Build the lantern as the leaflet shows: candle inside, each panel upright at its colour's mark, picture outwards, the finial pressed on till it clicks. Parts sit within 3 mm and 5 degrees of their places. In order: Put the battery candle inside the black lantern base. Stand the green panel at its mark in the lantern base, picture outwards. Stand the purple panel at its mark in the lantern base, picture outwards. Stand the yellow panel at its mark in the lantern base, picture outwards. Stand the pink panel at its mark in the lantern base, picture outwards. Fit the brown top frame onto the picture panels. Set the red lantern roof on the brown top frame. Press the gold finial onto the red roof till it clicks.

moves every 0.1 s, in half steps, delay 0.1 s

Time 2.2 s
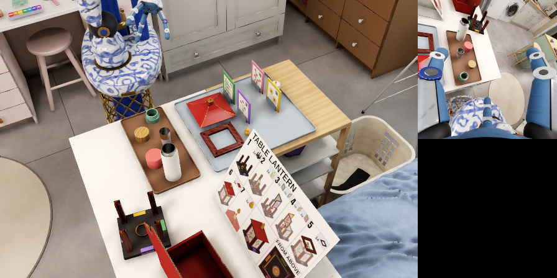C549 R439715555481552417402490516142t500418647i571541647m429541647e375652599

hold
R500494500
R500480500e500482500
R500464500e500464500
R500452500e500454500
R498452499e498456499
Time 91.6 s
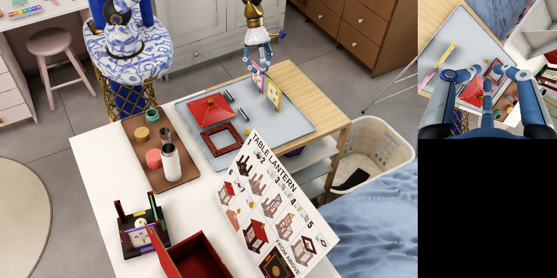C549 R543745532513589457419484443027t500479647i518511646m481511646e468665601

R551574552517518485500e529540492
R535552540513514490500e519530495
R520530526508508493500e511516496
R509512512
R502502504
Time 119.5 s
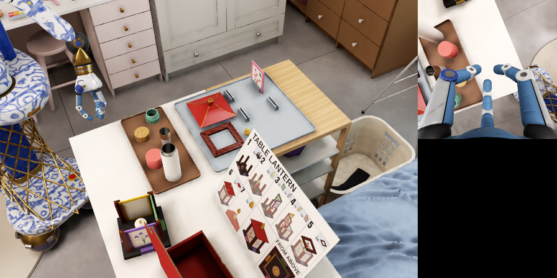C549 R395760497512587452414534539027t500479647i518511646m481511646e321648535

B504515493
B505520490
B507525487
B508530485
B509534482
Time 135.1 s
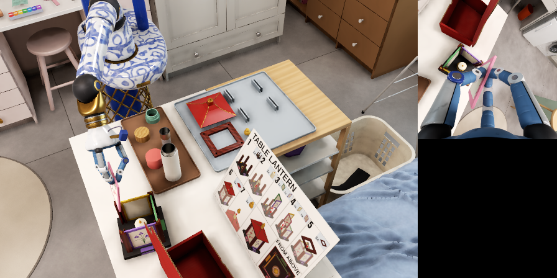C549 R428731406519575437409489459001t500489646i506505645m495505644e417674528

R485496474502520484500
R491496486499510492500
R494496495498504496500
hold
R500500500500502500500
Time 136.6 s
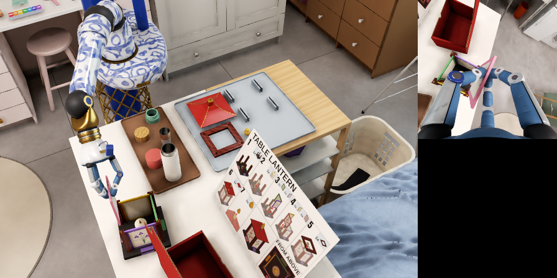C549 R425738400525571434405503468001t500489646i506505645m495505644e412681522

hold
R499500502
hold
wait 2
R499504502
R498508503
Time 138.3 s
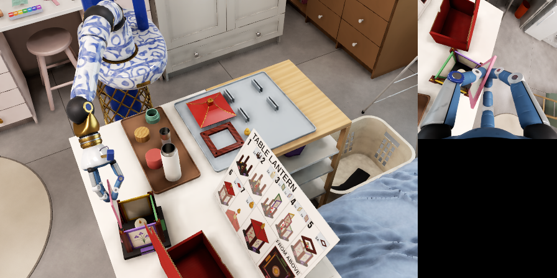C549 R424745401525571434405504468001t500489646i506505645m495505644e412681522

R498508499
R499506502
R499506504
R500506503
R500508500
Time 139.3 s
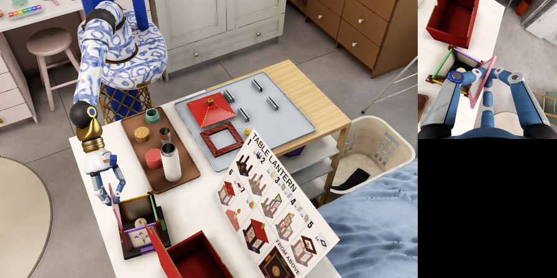C549 R424749401523573435405502469001t500489646i505505645m495505644e413683521

R501506498503500500500
hold
hold
hold
R500516497503500502500
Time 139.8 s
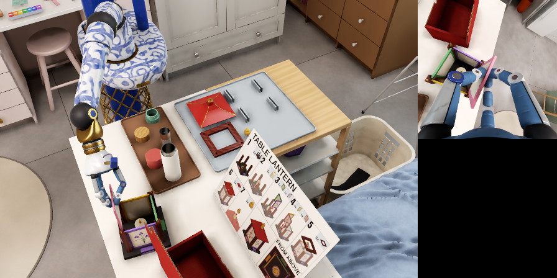C549 R424750401523574436405503469001t500489646i506505645m495505644e414685520

R500536493506500502500
R502556494
R500564497502500501500
R499568502
R498566499
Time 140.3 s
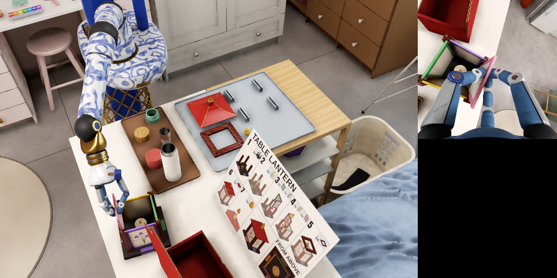C549 R424763400522576439405502469001t500489646i505505645m495505644e414692518

R498556499
R497542500
R497530500
R498522499t500512494i488492492m512492492
R498512499t500504498i496497497m504497497
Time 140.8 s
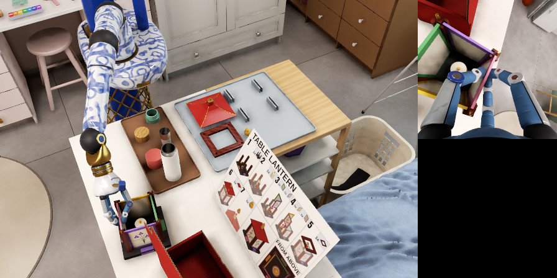C549 R424775400522576439405502469001t500489646i506504645m495504644e413698515

Rt500499500i501500500m499500500
Rt500499500i501501500m499501500
Rt500499500i501501500m498501500
Rt500499500i502501500m498501500
Rt500495499i506503500m495503500
Rt500494499i507503501m494503501
Ri507503501m493503501
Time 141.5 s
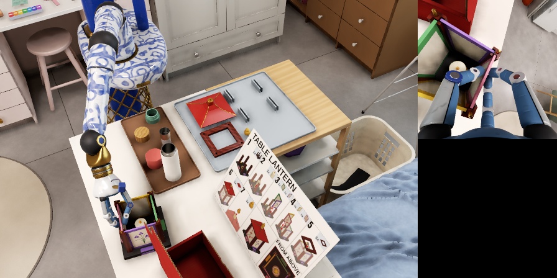C549 R424776400522576439405502469009t500485647i509506645m491506645e413699515

Rt500499500m495502501
Ri503501501m497501501
Rt500501501m498501501
hold
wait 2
R500474500
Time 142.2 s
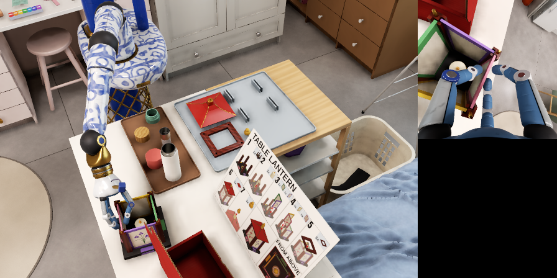C549 R424776400522576439405502469022t500481647i516509646m484510646e413699515

R499446502
R500418503
R500402503t500497500i503502500m498501500
R499392502t500492500i507504500m493504500
R504394508502498501500t500491500i508505500m492504500
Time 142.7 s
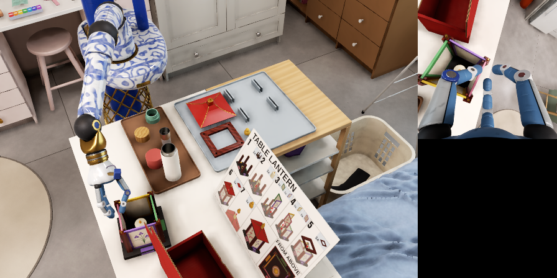C549 R424757400522576439405502469024t500480647i517510646m483510646e413691518

R526420529498486509500m493504500
R551452552495472516500
R569486568493464522500
R574512575497460525500
R574526575498458526500
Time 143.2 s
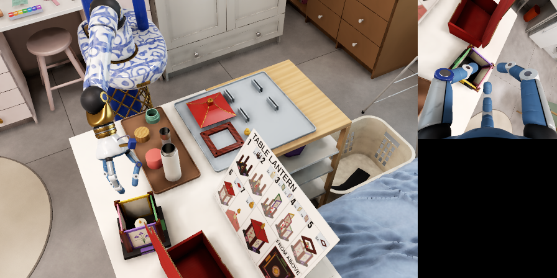C549 R436744411525577441414489450041t500472647i524514647m475514646e417676527

R576528576498456526500e531468535
R577526577500454527500
R576526576500454527500
R574526575501452526500
R573526576501452526500
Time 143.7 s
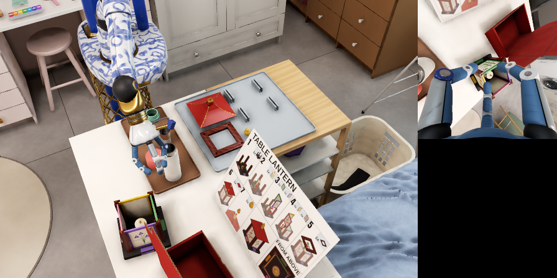C549 R456751432528582450447470421041t500472647i525514647m475514646e425667536

R576526576501450526500
R576526576499450524500
R576526576498448523500
R574526575496448522500
R577526577495446521500
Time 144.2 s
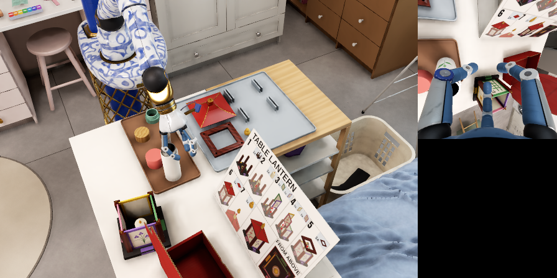C549 R476758452529588462496462408041t500472647i525514647m475514646e432664543

R576526576495446521500
R576524576496446522500
R575524573499444524500
R575524573507444528500
R573524569515446531500
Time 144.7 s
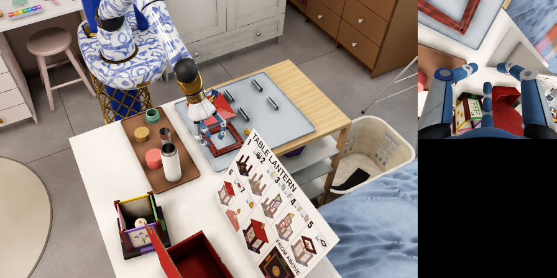C549 R497765472526593474549464420041t500472647i525514647m475514646e440665548

R572524568516446532500
R573524569515444531500
R572528571514444528500
R570538567512448524500
R552556548510462517500
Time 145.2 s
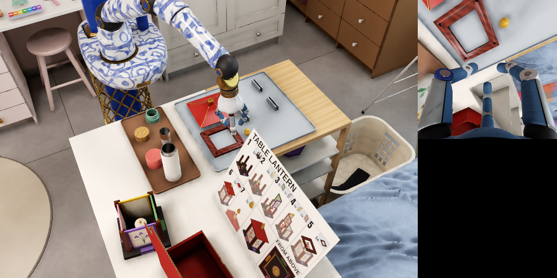C549 R516772492506600496588493453041t500472647i525514647m475514646e454679547

R530570527506478509500
R510560510
R503540502
R500520500
R500510500
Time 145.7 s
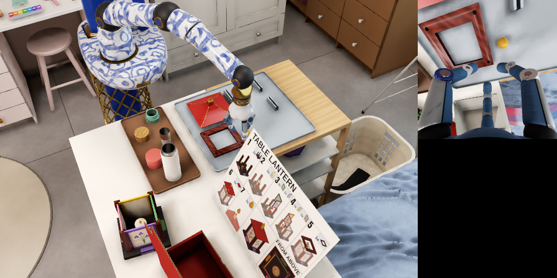C549 R521786497500600500594500466041t500472647i525514647m475514646e462694546

R500504500
hold
R500500500
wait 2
R500522497
R501546496498498499500
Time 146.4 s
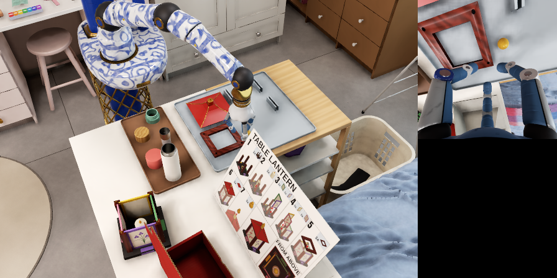C549 R521787497500600500594500466041t500472647i525514647m475514646e462694546

R501558496
R500556497
R500544500
R500528500
R500512500
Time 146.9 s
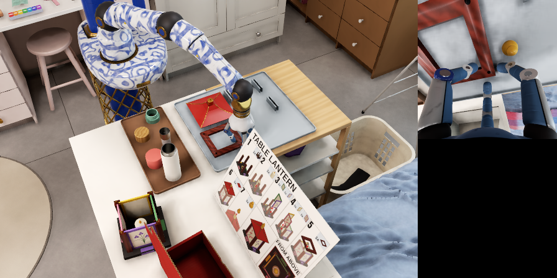C549 R521800496501600500594499467041t500472647i525514647m475514646e464702544

hold
hold
Rt500505500i496497500m504498500
hold
Rm504498500
Rt500505500i496498500m504498500
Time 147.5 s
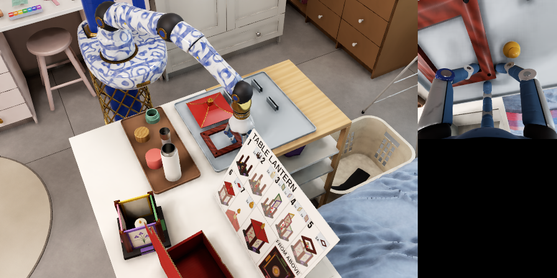C549 R521801496501600499594499467035t500475647i522513647m477513646e464703544

Rt500505500i496498500m504498500
Ri496498500m504497500
Rt500501500i499499500m501499500
Rt500511495i486492493m514492493
Rt500521488i473484482m526484482
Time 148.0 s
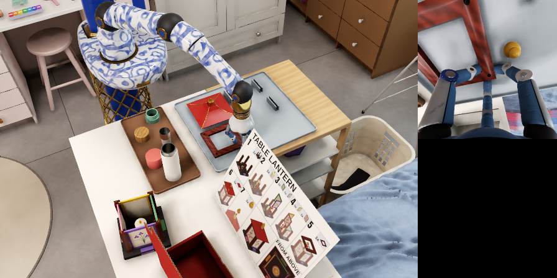C549 R522801496501600499594499467028t500479647i519511647m481512647e464703544

Rt500529482i466480473m534480473
R499488502t500527484i467481475m532481475
R499464502
R500436500
R499412502i469480476m531481477
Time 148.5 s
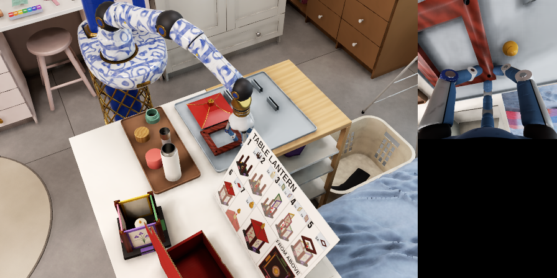C549 R521797496501600499594499467023t500481645i517511645m483511645e464701544

R485402504498500499500
R460406510497498498500e468400526
R434424516495494494500
R415446521490492490500
R399458522485492487500
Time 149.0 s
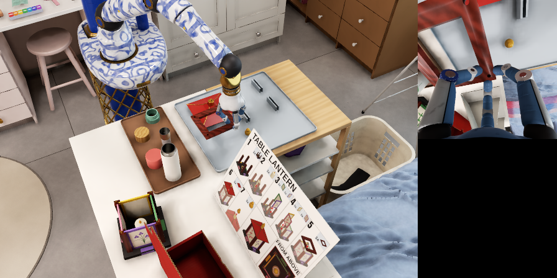C549 R512775499506600495595493470023t500481645i517510645m483511645e456678550

R395464522482492484500
R394464519482494487500
R395464514486496492500
R396464506491498498500
R397464498493500502500
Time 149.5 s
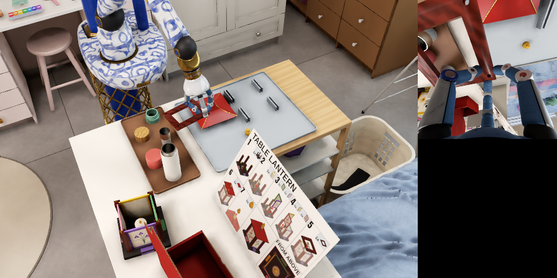C549 R485764503518596480595477478023t500481645i517510645m483511645e434652561

R401464489495502504500
R403462480495504504500
R407462464495506504500
R415464450492506504500
R426470435492506504500
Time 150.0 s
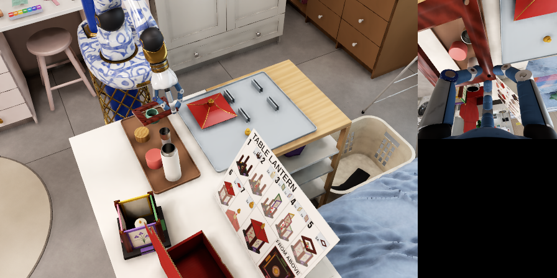C549 R460754497516595474594477476023t500481645i517510645m483511645e418643569

R440480426495504504500
R459500437496502505500i469480476m530480477
R481524466498502503500
R496528489
hold
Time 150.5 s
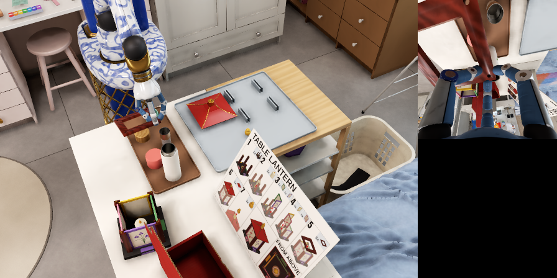C549 R448754483513594470594479475023t500481645i517510645m483510645e415645564

R500504500
hold
hold
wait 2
B499498502
B498493505
